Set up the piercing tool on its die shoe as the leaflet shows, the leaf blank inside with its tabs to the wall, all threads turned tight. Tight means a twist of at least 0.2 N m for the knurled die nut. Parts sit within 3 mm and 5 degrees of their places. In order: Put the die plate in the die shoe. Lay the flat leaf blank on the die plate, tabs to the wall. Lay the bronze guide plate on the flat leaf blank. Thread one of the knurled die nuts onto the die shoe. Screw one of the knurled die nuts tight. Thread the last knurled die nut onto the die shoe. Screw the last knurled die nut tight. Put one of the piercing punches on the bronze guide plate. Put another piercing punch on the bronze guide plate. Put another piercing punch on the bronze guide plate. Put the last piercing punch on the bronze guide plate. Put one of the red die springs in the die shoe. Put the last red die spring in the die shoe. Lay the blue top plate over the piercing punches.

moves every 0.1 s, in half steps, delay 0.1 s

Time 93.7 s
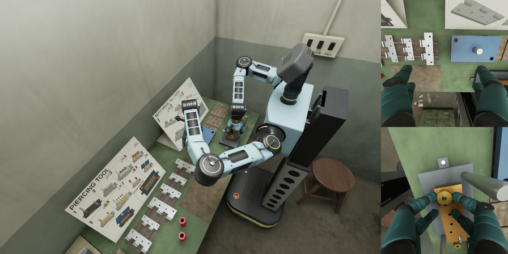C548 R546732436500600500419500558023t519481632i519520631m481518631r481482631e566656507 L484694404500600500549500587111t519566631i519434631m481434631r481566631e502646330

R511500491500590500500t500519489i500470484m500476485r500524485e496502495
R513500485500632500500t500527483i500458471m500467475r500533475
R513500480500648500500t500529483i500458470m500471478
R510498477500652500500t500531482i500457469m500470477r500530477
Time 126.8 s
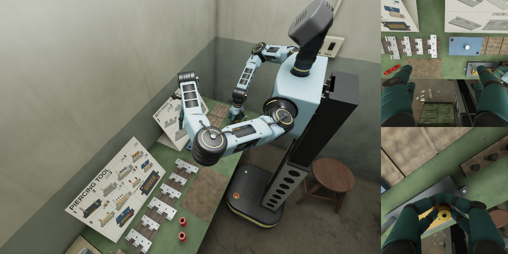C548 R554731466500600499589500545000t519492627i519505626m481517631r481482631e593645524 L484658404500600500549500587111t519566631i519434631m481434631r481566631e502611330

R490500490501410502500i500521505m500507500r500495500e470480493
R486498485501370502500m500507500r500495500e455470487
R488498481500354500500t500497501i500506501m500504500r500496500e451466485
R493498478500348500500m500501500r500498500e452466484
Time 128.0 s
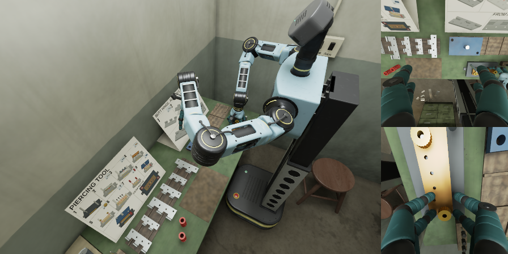C548 R553731458500600500416500555032t519476631i519524631m481524631r481477631e576633517 L484659404500600500549500587111t519566631i519434631m481434631r481566631e502610330

hold
hold
hold
R501500502500500500500t500513500i500488500m500488500r500512500
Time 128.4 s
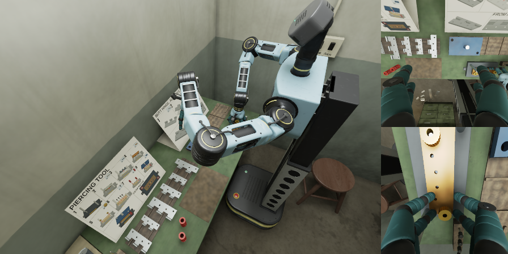C548 R554731458500600500414500551032t519476631i519524631m481524631r481477631e576632517 L484659404500600500549500587111t519566631i519434631m481434631r481566631e502610330

R500502503500506500500
R495502506500546500500i500488500m500489500r500511500
R491500512500594500500t500504497i500492496m500490495r500511495
R491502517500632500500t500511492i500480488m500475486r500526486
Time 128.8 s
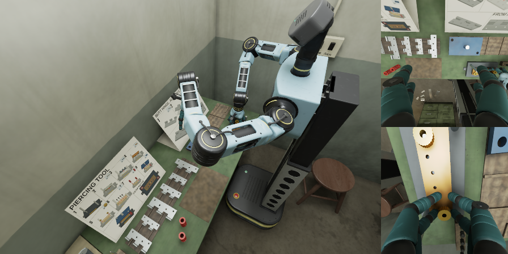C548 R553731459500600500421500561008t519488631i519513631m481518632r481481633e576633517 L484659404500600500549500587111t519566631i519434631m481434631r481566631e502610330

R491502522500648500500t500518487i500471479m500464476r500537476e535530519
R495500524500652500500t500518488i500473479m500461473r500540473
R499500526500652500500t500513492i500479485m500462476r500538475
R505500524500652500500t499507496i500487492m500470484r500531483
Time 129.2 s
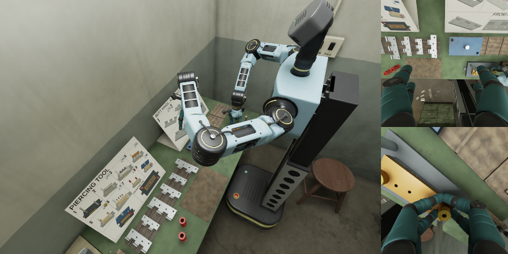C548 R551731462500600499492501600000t519494626i519503625m481517630r481482631e582638520 L484659404500600500549500587111t519566631i519434631m481434631r481566631e502611330

R510498523502654499500t499501499i500496497m500478490r500523489
R516498521502654499500t500495502i500505502m500488495r500513495
R518500517503644500500t500492503i500510503m500493497r500508497e540524512
R514500512503602500500t500491503i500512504m500496498r500506498
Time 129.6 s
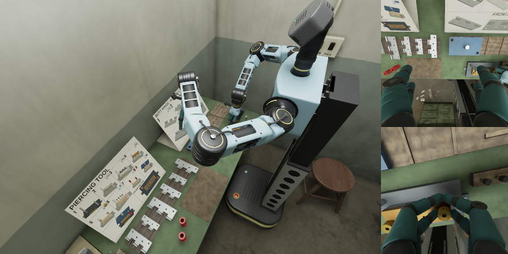C548 R553731465501600499572500570000t519490627i519505626m481518631r481482631e590643523 L484659404500600500549500587111t519566631i519434631m481434631r481566631e502611330

R508500504501546502500t500489503i500515504m500501500r500500499
R499500498500472500500t500489503i500514504m500505501r500496500
R491500492500410500500t500492502m500505501r500496500
R486498485500370500500m500505500r500496500
